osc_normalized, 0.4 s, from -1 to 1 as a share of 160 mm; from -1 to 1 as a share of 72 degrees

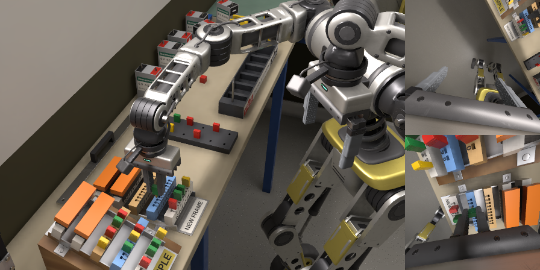R 550 32 951, 0 0 -100, 77 -64 0, 17. L 298 272 1222, 0 0 -100, 0 -100 0, 110. Base. Camera 688 782 1735, -24 -73 -64, -95 32 0

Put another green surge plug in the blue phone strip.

[-0.002, -0.005, -0.037, 0.000, 0.000, 0.000, 1.00, 0.000, 0.000, 0.000, 0.000, 0.000, 0.000, -1.00, 0.000, 0.000, 0.000]
